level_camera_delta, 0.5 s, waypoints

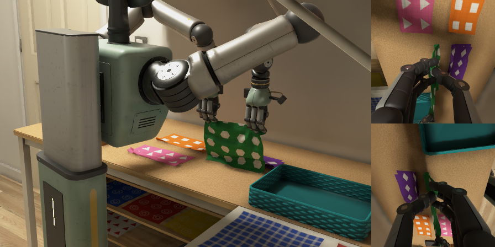R 261 411 1378, 6 100 8, -61 10 -79, 0, tips 0 -5 143, 23 0 144, 0 12 148, -23 2 145. L 102 413 1494, 6 99 9, 61 -10 78, 0, tips 0 6 144, 23 1 144, 0 -11 148, -23 1 144. Base. Camera 1373, 1 28 96, 100 -3 0

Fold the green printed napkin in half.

R482527477500500500500t500508496i500500500m500490496r500499499 L481527478t500491495i500499500m500512495r500500500 B500500500
